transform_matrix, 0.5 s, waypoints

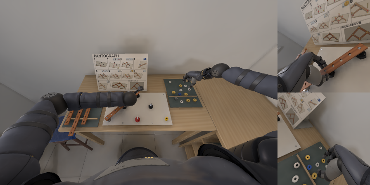R 524 -426 141, 0 0 -100, 96 26 0, 25, tips 15 19 124, 15 75 125, 7 43 74, -10 40 66, -21 39 59. L 470 48 68, 1 0 -100, -79 -61 -1, 20, tips 16 -29 124, 23 -64 126, 7 -64 126, -10 -43 56, -22 -41 51. Base. Head -9 53. Camera 124 -11 640, 60 -9 -80, -15 -99 0
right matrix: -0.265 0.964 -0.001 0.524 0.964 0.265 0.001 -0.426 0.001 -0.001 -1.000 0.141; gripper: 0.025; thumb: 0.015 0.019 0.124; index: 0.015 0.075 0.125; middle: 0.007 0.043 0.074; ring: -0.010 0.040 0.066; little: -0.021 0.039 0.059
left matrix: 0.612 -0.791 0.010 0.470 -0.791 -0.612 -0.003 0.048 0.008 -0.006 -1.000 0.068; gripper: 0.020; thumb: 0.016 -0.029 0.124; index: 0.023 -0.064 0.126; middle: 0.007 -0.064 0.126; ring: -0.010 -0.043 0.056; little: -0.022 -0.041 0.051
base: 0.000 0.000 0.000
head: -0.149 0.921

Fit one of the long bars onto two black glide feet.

right little: -0.022 0.039 0.059
left matrix: 0.612 -0.791 0.009 0.470 -0.791 -0.612 -0.003 0.048 0.008 -0.006 -1.000 0.049; gripper: 0.005; thumb: 0.018 -0.051 0.117; index: 0.022 -0.052 0.122; middle: 0.006 -0.054 0.121; little: -0.021 -0.041 0.052
base: 0.000 0.000 0.001
